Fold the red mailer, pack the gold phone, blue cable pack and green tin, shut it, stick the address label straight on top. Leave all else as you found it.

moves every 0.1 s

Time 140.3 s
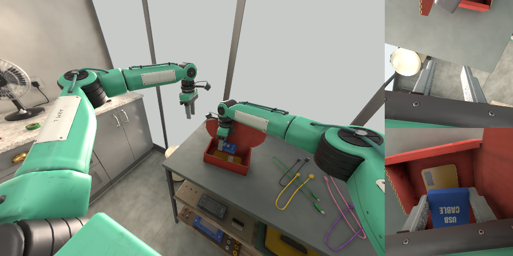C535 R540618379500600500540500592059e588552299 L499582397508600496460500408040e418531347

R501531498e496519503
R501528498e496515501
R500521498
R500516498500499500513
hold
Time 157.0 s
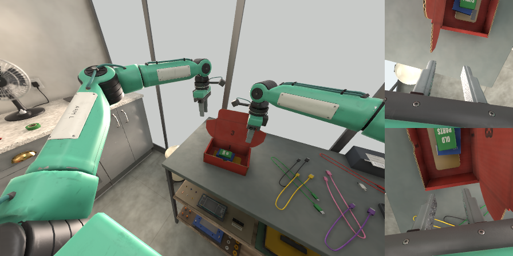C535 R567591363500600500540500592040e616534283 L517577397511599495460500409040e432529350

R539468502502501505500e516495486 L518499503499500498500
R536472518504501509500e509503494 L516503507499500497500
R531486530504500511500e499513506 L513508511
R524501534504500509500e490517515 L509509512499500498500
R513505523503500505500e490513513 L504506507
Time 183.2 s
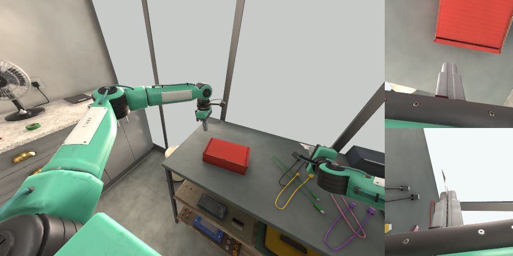C535 R633601358545524586511403522000e655554237 L519602394512599495460500408000e430545354

R444500505e487503535
R444501505501499500500e483504539
R444504505501498500500e480506540
R444504506501498499500e478508540
R445505506501499499500e476509540
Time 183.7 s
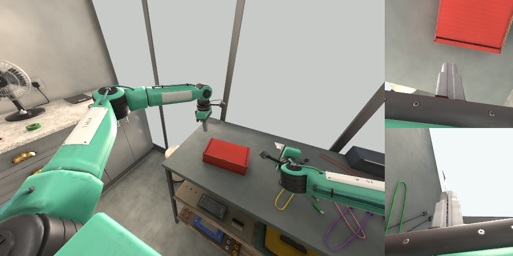C535 R604604360543523587510403521000e646557256 L520603394512599495460500408000e430546354

R445504505502499500500e474511539
R445504505502499500500e472512538
R444505505502498499500e468513538
R444505505e465513537
R444505505501499499500e462512536
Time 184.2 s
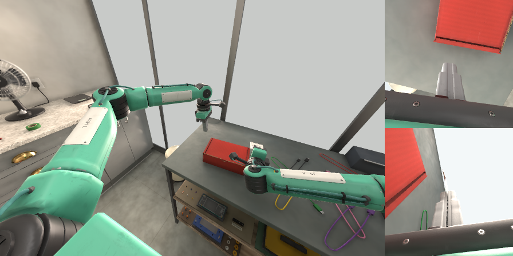C535 R575607363541520589509402518000e630563276 L520603394512599494460500408000e430546354

R445504505501499500500e461512533
R445506504502498500500e460513530
R445505504e458513528
R449504504501499499500e460511524
R468502502
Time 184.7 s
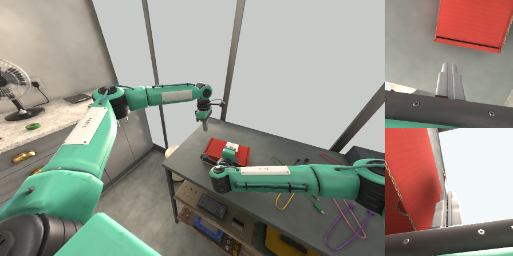C535 R546609366540518590507402517000e608569292 L520602394512599494460500408000e430546354

R489500500
hold
hold
hold
hold
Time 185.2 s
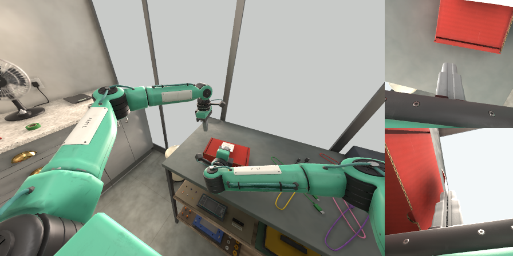C535 R543610366539518590507402516000e606570293 L520602394512599495460500408000e430546354

hold
R502499498
hold
hold
hold
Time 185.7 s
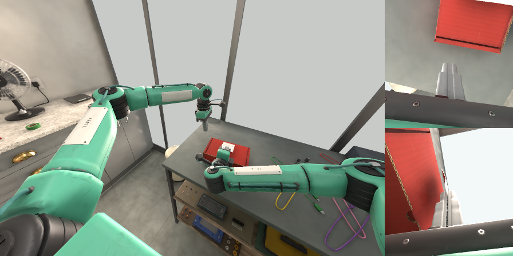C535 R544610366539518590507402516000e606570293 L520602394512599494460500408000e430546354

R501503499 L520503490502500502500
R502507499 L540508480503500504500
R503508499 L552510475504501505500e549498504
R502507499 L551510476504500505500e550496501
R499505499 L548509476504500505500
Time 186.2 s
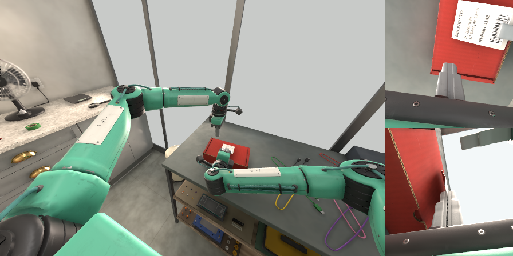C535 R544613366540518590507402516000e606572293 L538607386506600499460502409000e447545355

R499504498 L544511477504500505500
R500502499 L529515485
L511520493
L499523499
L498522499e504510501
